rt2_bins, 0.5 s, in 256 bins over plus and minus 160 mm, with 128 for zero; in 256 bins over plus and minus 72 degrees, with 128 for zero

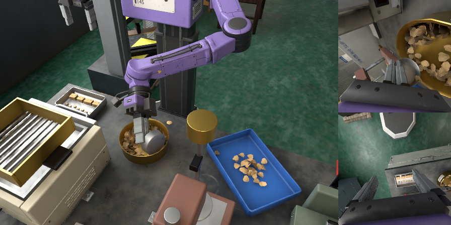R 429 -133 246, 0 0 -100, 0 100 0, 94. L 699 249 83, 75 42 -50, -64 31 -70, 5. Camera 1101 538 668, -64 -32 -70, -42 91 -3

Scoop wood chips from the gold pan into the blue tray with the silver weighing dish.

0 128 128 128 128 128 128 0 127 126 128 128 125 130 241
